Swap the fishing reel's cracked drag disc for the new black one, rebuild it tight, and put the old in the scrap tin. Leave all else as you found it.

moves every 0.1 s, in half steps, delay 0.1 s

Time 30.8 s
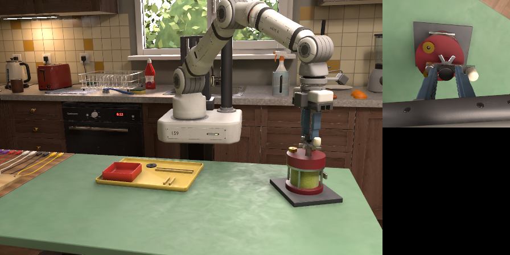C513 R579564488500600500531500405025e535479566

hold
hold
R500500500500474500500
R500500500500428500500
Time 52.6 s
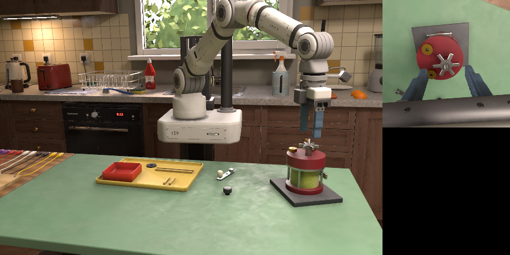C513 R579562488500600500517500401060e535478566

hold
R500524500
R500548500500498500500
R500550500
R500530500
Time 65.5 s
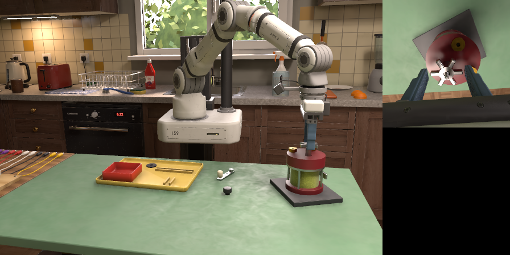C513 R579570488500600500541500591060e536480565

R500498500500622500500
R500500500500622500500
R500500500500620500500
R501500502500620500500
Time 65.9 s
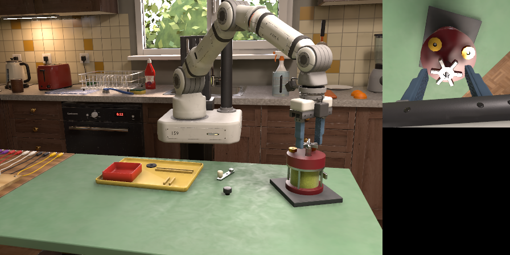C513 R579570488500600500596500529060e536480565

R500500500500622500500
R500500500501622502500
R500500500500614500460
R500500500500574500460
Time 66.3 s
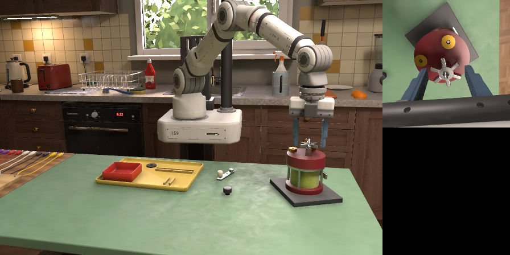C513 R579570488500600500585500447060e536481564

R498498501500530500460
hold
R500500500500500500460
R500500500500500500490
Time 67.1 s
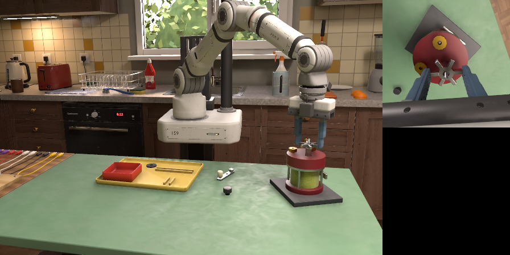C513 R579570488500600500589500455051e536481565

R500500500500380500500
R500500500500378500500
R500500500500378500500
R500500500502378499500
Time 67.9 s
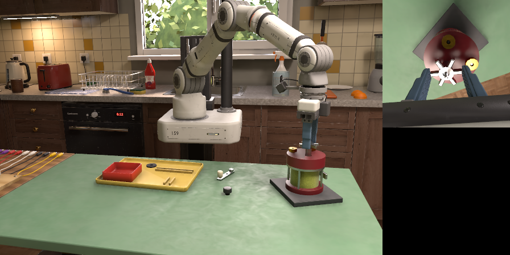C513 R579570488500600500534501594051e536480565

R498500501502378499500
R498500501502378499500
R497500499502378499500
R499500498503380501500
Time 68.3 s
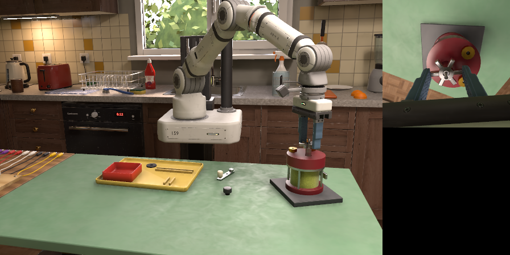C513 R579570488501600499451501587051e536480565

R499500498501380502500
R499500498501378502500
R499500498501378502500
R499500498500378500500
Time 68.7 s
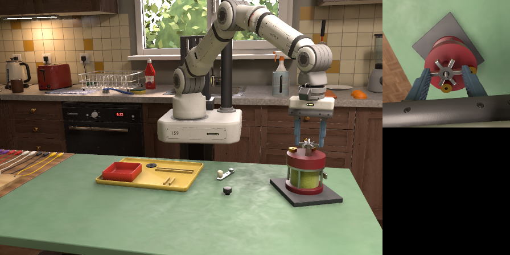C513 R579570489501600500402501522051e536480565

R499500498500386500500
R499500498500426500500
R499500498500470500500
hold
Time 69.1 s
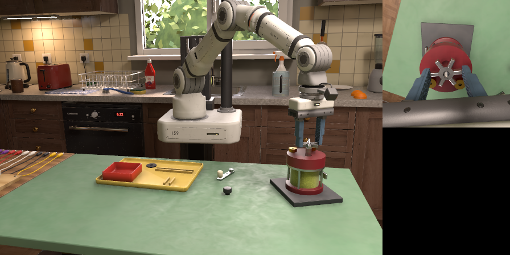C513 R579570489500600500405500468051e536480565

hold
R499500498500500500510
R499500498500500500509
hold
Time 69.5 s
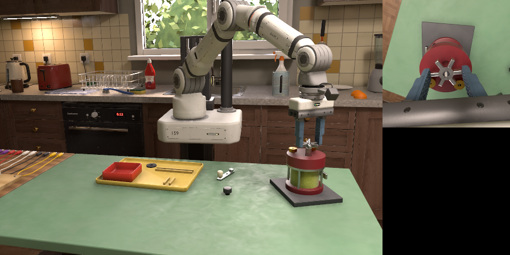C513 R579570488501600500405501467060e536480565

hold
R501498502498510501500
R501498502498548501500
R501498502500590500500
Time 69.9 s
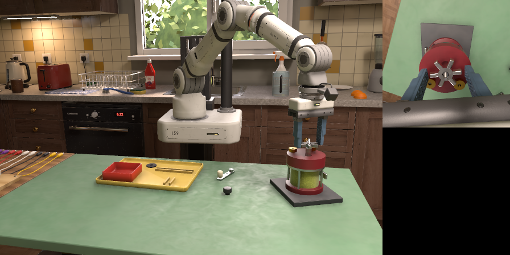C513 R579570488500600500402500480060e536480565

R500500500500614500500
R500500500500618500500
R500500500500620500500
R500500500500620500500
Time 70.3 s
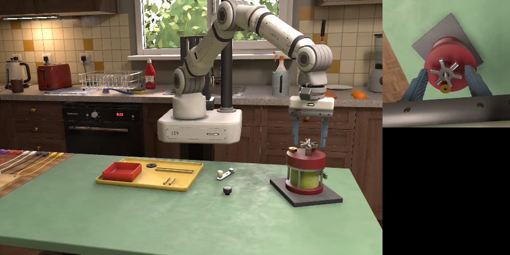C513 R579570488500600500418500557060e536480565

R500500500500620500500
R500500500500620500500
R501498502500620500500
R500498500500618500500
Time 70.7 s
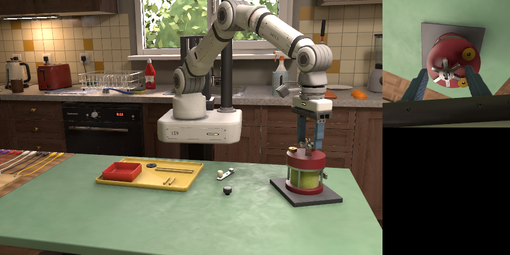C513 R579570488500600500488500599060e536480565

R500500500501618502500
R500500500501620502500
R500500500500620500500
R500500500498620501500
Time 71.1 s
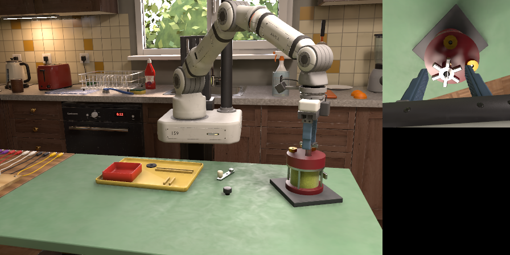C513 R579570488500600500565500576060e536480565

R498500501500620500500
R501500502500620500500
R500498500500620500500
R500498500500620500500
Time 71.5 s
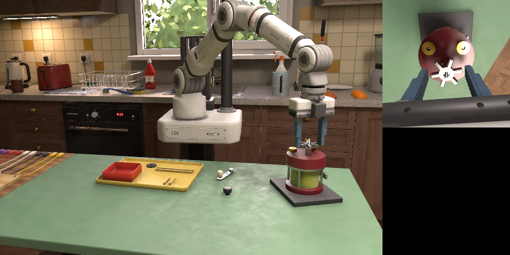C513 R579570488500600500600500502060e536480565

R500500500500620500500
R498500501498612501460
R498500501498572501460
R501498502500530500460
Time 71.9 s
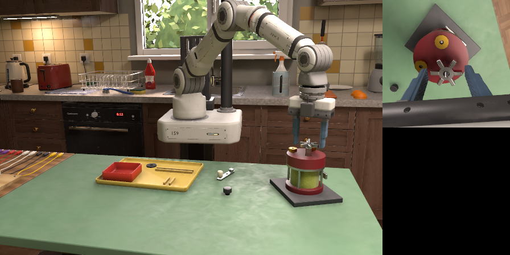C513 R579570488500600500576500435057e536480565

R500500500500506500460
R500500500500500500490
R500500500500498500490
R500500500500492500490
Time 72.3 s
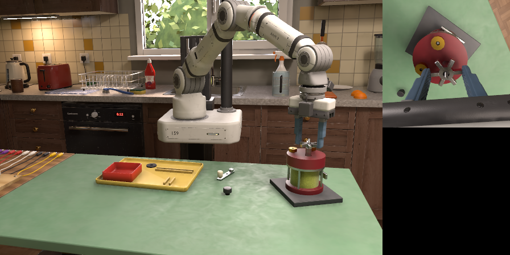C513 R579570488500600500575500434051e536480565

R500500500500454500500
R500500500502410499500
R500500500502384499500
R500500500500380500500
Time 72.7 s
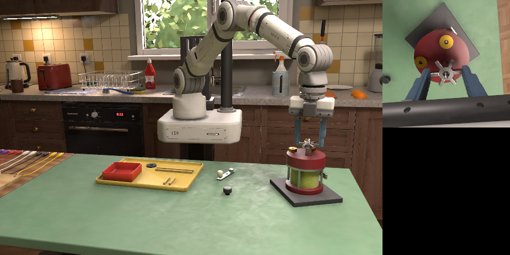C513 R579570488500600500598500479051e536480565

R500500500500380500500
R500500500500380500500
R498500501500380500500
R498500501500380500500
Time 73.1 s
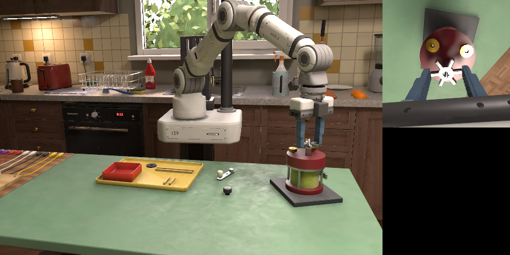C513 R579570488500600500581500559051e536480565

R498500501502380499500
R498500501502380499500
R498500501502382499500
R498500501502382499500
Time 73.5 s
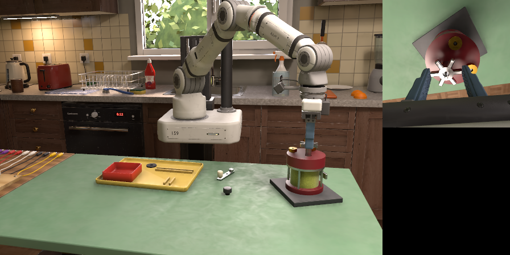C513 R579570488500600499511500599051e536480565

R498500501502380499500
R498500501501380502500
R498500501501380502500
R500500500501380502500
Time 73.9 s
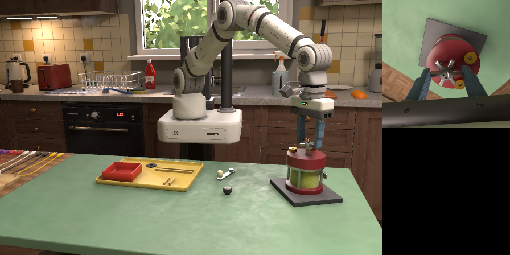C513 R579570488500600499433501575051e536480565

R500500500503380501500
R500500500503380501500
R500500500501380502500
R500500500500388500500
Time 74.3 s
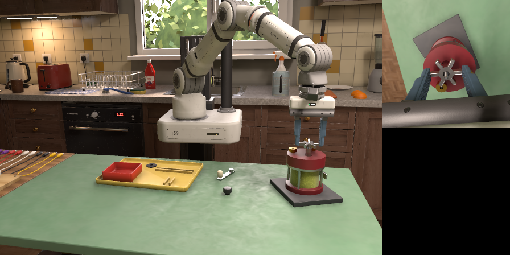C513 R579569488500600500400500500051e536480565

R500500500500426500500
hold
hold
hold
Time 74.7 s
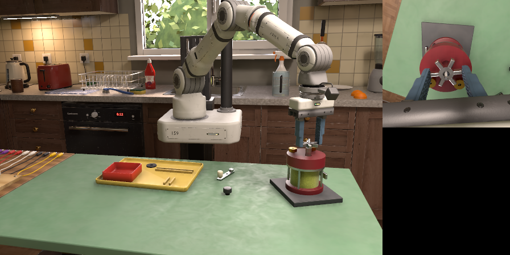C513 R579569488500600500405500468051e536480565

hold
hold
R500502500
hold
hold
R500502500500500500510
R500502500500500500509
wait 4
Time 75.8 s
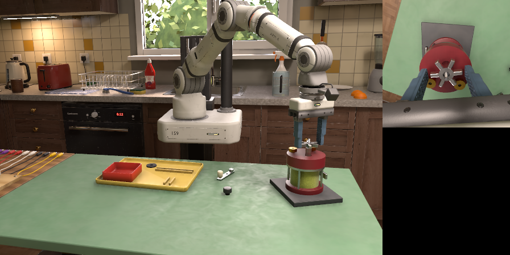C513 R579570488500600500405500468060e536480565

R500498500500524500500
R500498500500568500500
R500500500498604501500
R500500500498618501500
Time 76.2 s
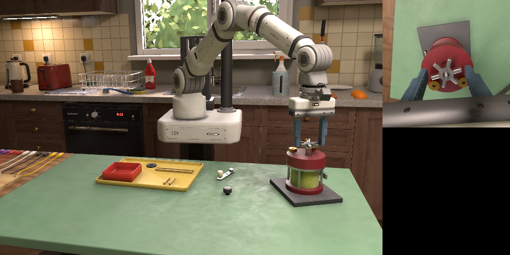C513 R579570488500600500400500508060e536480565

R500500500500620500500
R500498500500620500500
R500500500500620500500
R501500502500620500500
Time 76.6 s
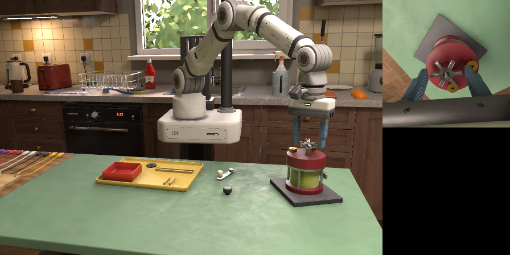C513 R579570488500600500439500580060e536480565

R501500502500620500500
R500498500500620500500
R500500500500618500500
R498500501500618500500
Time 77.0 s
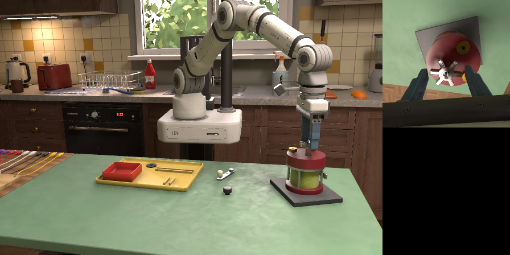C513 R579570488500600500519500598060e536480565

R498500501501620502500
R500498500500620500500
R500500500500620500500
R500500500500620500500
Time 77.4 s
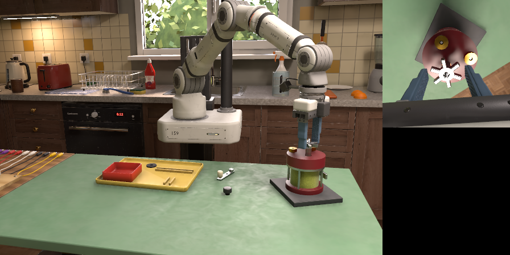C513 R579570488500600500585500552060e536480565

R500500500500620500500
R500500500500620500500
R500498500500620500500
R500498500500620500500
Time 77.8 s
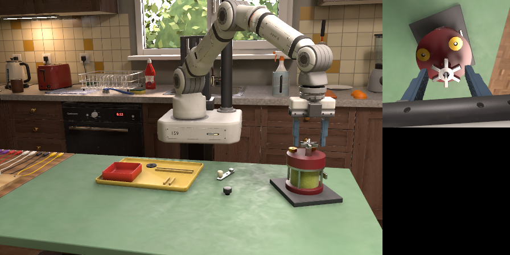C513 R579570488500600500596500471060e536480565

R500500500500594500460
R501500502500550500460
R501500502500514500460
R500500500500500500460
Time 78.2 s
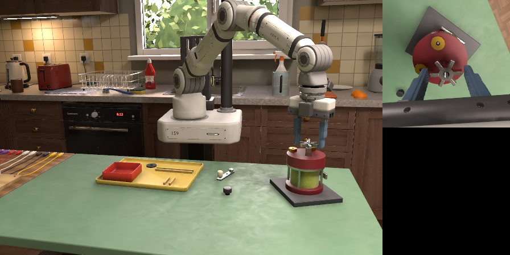C513 R579570488500600500575500433052e536480565

R500500500500498500490
R500500500500500500490
R500500500500474500490
R500500500500430500500
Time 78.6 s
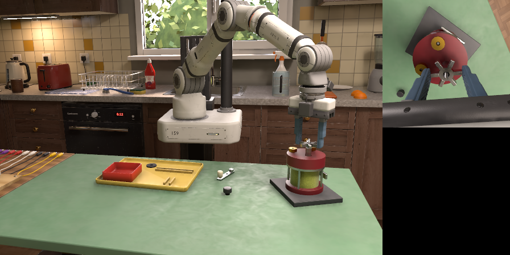C513 R579570488500600500575500434051e536480565

R500500500500396500500
R500500500500382500500
R500500500500380500500
R500500500500380500500
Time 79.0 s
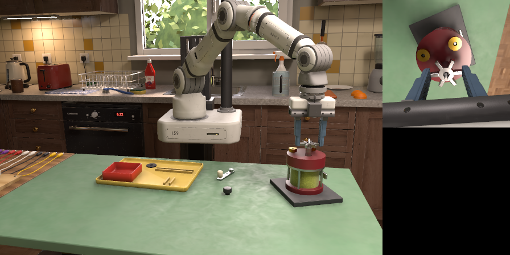C513 R579570488500600500599500510051e536480565

R500500500500380500500
R500500500500380500500
R500500500502380499500
R500500500502380499500
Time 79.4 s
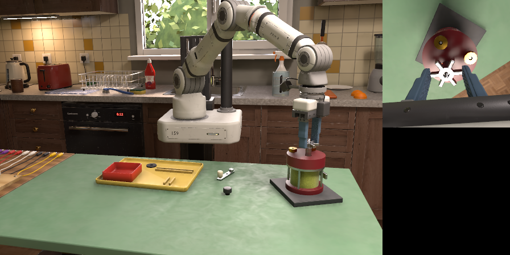C513 R579570488500600500559500581051e536480565

R500500500500380500500
R500500500502382499500
R500500500502382499500
R500500500502380499500
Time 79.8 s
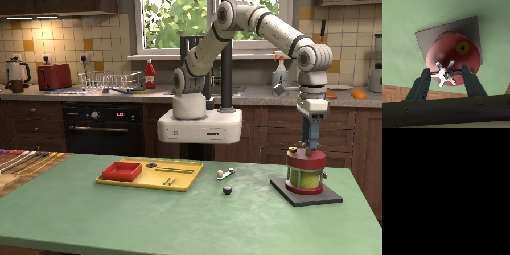C513 R579570488500600500480500598051e536480565

R500500500502380499500
R500500500500380500500
R500500500501380502500
R500500500501380502500
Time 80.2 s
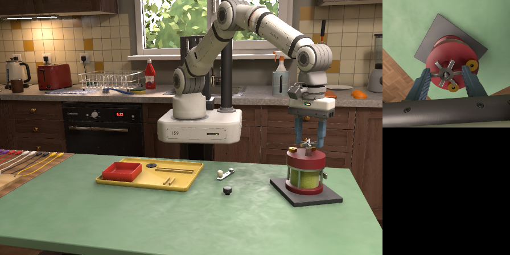C513 R579570488500600500413500550051e536480565

R500500500500380500500
R500500500500380500500
R500500500500406500500
R500500500500450500500
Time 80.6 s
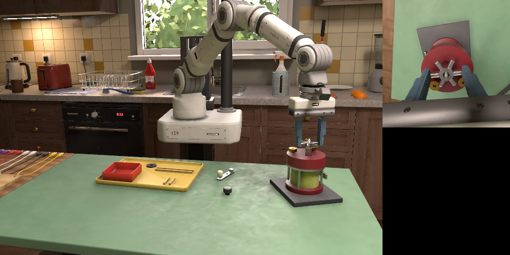C513 R579569488500600500402500480051e536480565

hold
hold
hold
R500500500501500502510
R500500500500500500509
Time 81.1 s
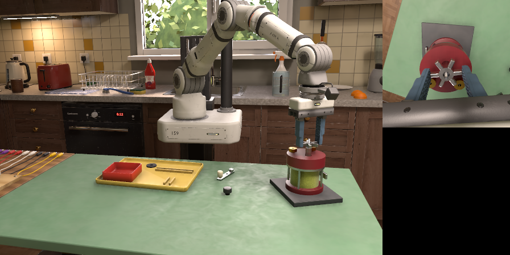C513 R579569488500600500405500468051e536480565

R500500500500500500500
hold
R500498500500526500500
R501500502500570500500
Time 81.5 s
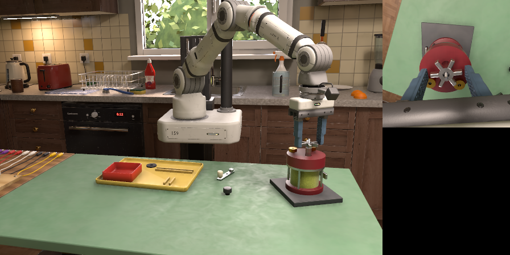C513 R579570488500600500405500469060e536480565

R500498500500604500500
R500498500500616500500
R500500500500620500500
R498500501501620502500
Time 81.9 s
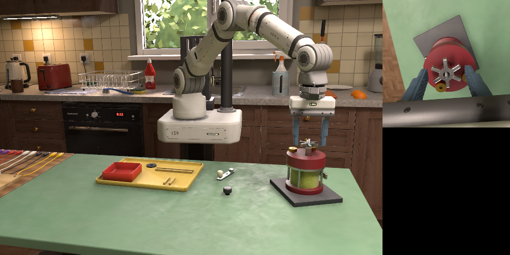C513 R579569488500600500408500538060e536480565

R498500501501620502500
R500500500498620501500
R500500500498620501500
R501498502500620500500
